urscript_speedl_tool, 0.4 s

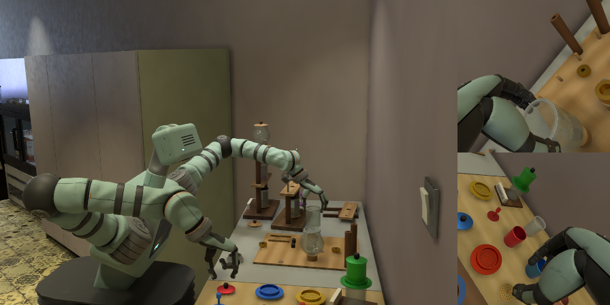R -26 499 1046, 0 100 2, 100 0 6, 19, tips 13 18 104, 13 61 105, 5 37 62. L 301 568 1721, -1 100 0, -95 -1 30, 49, tips 13 -7 105, 18 -69 105, 4 -69 105. Base. Camera 697, -1 20 98, 100 3 0

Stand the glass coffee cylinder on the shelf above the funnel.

speedl(in_tool([0.000, 0.000, 0.000, 0.00, 0.00, 0.00]), a=5) # right
rq_move(196) # right
set_thumb([0.000, 0.000, 0.000]) # right
set_index([0.000, 0.000, 0.000]) # right
set_middle([0.000, 0.000, 0.000]) # right
speedl(in_tool([-0.110, 0.007, -0.177, 0.01, 0.01, -0.32]), a=5) # left
rq_move(146) # left
set_thumb([0.000, 0.000, 0.000]) # left
set_index([0.000, 0.000, 0.000]) # left
set_middle([0.000, 0.000, 0.000]) # left
set_base([0.000, 0.000, 0.000])
